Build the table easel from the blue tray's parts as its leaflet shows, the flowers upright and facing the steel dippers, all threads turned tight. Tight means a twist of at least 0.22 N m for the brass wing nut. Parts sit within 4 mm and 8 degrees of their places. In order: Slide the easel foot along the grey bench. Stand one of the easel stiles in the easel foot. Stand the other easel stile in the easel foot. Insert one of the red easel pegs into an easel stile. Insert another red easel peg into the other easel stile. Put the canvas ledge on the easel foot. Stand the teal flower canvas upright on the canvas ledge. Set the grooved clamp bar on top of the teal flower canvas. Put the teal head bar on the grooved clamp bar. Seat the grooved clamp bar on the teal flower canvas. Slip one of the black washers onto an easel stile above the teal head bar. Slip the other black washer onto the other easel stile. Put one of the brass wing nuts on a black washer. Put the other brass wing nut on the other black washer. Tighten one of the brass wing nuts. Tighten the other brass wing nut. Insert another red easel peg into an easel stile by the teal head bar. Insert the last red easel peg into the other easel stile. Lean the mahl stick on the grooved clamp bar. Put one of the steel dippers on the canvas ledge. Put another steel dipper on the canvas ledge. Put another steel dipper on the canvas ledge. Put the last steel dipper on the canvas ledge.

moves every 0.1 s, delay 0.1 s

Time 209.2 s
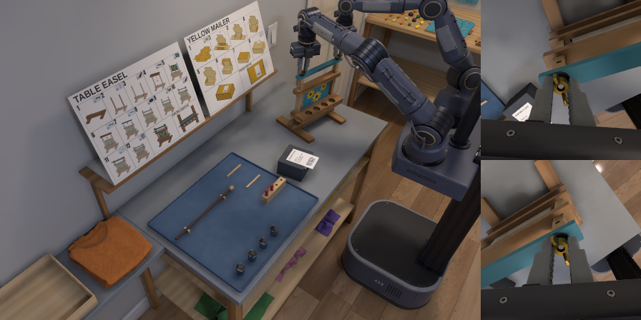C543 R609711641500600499600500502015e680642609 L565711607500600501600500503015e605657539

R502499500500549500531 L502500500500549501531
R502499500500537500500 L502500500500537501500
R501499499500521500500 L502499500500521500500
R501499499500502500500 L501499500500502500500
R501500500500484500500 L501499499500483500500
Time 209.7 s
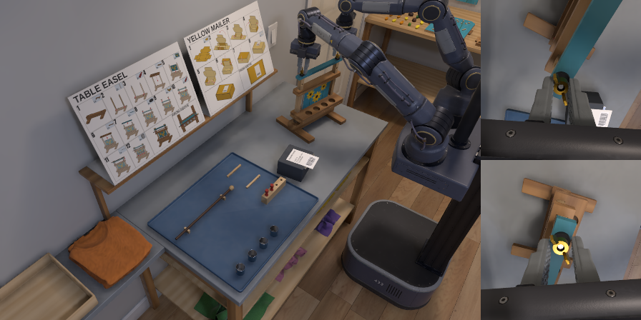C543 R609711641499600500588500452037e679642606 L565711607500600501588501453027e604658539

R502500500500464500500 L501499499500464500500
R502499500500450500500 L502499500500451500500e502498503
R501499500500444500500 L502499500500445500500
R501500500501444500500 L501499499500444500500
R501500500501444500500 L501499499500443500500
